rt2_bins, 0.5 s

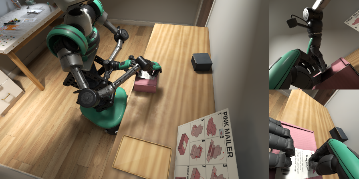R 494 -142 889, 4 5 -100, 58 81 6, 0, tips 15 43 124, 21 51 126, 4 48 125, -12 51 122, -28 90 109. L 405 -134 901, 83 -7 -55, -54 8 -84, 16, tips 17 -31 124, 21 -61 125, 4 -61 125, -13 -62 121, -27 -61 109. Base. Camera 474 -821 1591, -9 61 -79, 100 8 -6

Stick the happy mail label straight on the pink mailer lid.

0 128 128 128 128 128 128 254 128 128 128 128 128 128 128 128 128 128 128 128 128 128 128 105 130 132 132 162 127 212 128 126 129 128 128 128 128 128 129 128 128 128 128 127 128 128 128 128
